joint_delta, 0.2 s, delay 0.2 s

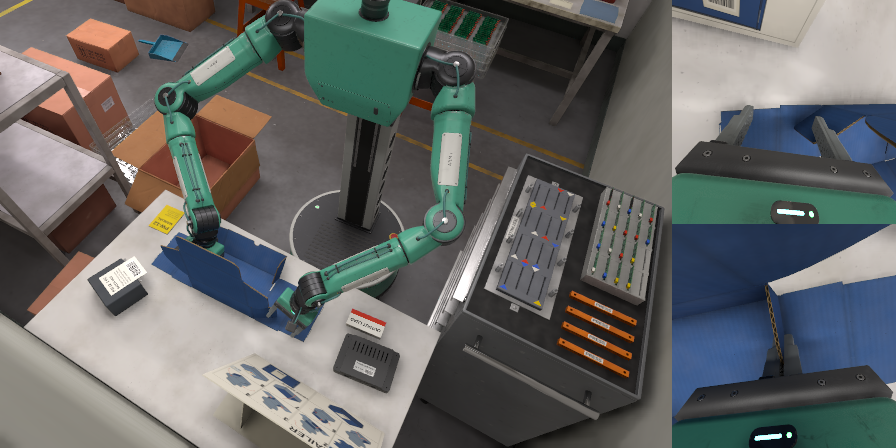R joints 58 40 -88 81 51 -57 57, 655 -261 22, 30 -2 -95, -6 -100 0, 3. L joints 63 20 -91 64 74 -44 39, 716 51 46, 27 -35 -90, -17 -93 32, 80. Torso joints 760. Base. Camera 1104 328 1249, -53 -19 -82, -41 91 5

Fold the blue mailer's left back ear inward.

R496489495479513497487497 L517483450583349467695500 B500500500
